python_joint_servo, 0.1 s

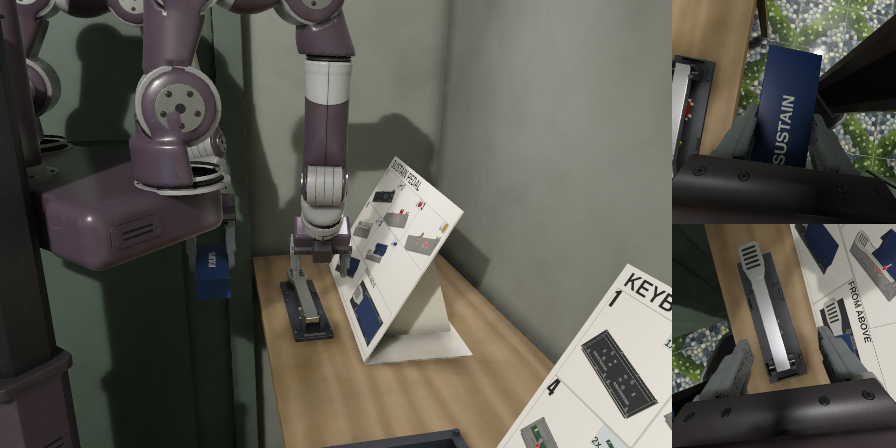R joints 38 7 75 100 107 32 -3, 315 -247 118, 41 32 -85, 61 -80 0, 75. L joints -42 12 69 85 -116 -33 -154, 205 -85 129, -34 -35 -87, -70 71 -1, 57. Torso joints 811. Base. Camera -455 -775 522, 80 51 -32, 54 -84 1
right.servo_j([0.667, 0.116, 1.310, 1.746, 1.866, 0.554, -0.048])
right.gripper.move(0.075)
left.servo_j([-0.727, 0.215, 1.209, 1.476, -2.018, -0.569, -2.694])
left.gripper.move(0.057)
torso.move(0.811)
base.move(0.000, 0.000, 0.000)

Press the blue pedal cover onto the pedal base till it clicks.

right.servo_j([0.854, 0.074, 1.220, 1.849, 1.775, 0.539, 0.013])
right.gripper.move(0.082)
left.servo_j([-0.763, 0.374, 1.083, 1.361, -2.089, -0.594, -2.564])
left.gripper.move(0.047)
